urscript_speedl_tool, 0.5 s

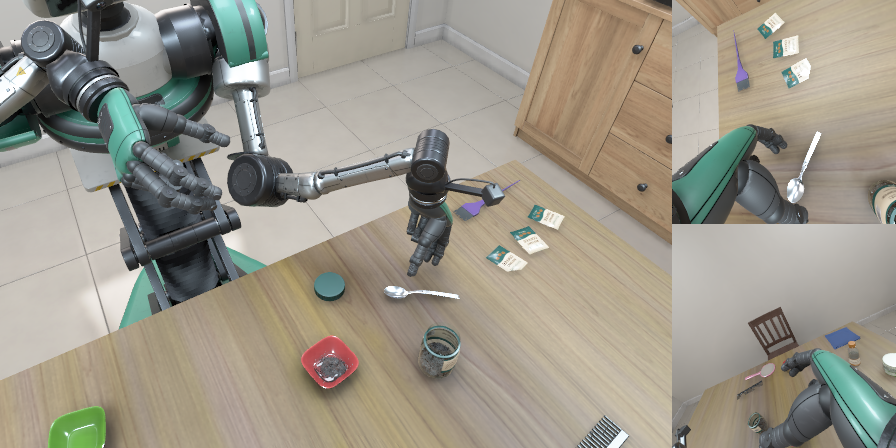R -141 354 436, 87 50 4, 3 2 -100, 85, tips 15 -3 125, 24 97 126, 6 98 125, -10 40 66, -22 39 60. L 153 664 549, -26 86 -44, -50 -51 -70, 81, tips 15 1 124, 24 -94 126, 7 -95 125, -10 -40 66, -22 -39 60. Camera 737, 0 72 70, 100 0 0

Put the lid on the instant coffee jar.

speedl(in_tool([-0.086, 0.073, 0.117, 0.11, 0.05, -0.07]), a=5) # right
rq_move(22) # right
set_thumb([0.000, 0.000, 0.000]) # right
set_index([0.000, 0.000, 0.000]) # right
set_middle([0.000, 0.000, 0.000]) # right
set_ring([0.000, 0.000, 0.000]) # right
set_little([0.000, 0.000, 0.000]) # right
speedl(in_tool([-0.042, 0.050, 0.008, 0.17, -0.35, 0.59]), a=5) # left
rq_move(40) # left
set_thumb([0.000, 0.000, 0.000]) # left
set_index([0.000, 0.000, 0.000]) # left
set_middle([0.000, 0.000, 0.000]) # left
set_ring([0.000, 0.000, 0.000]) # left
set_little([0.000, 0.000, 0.000]) # left
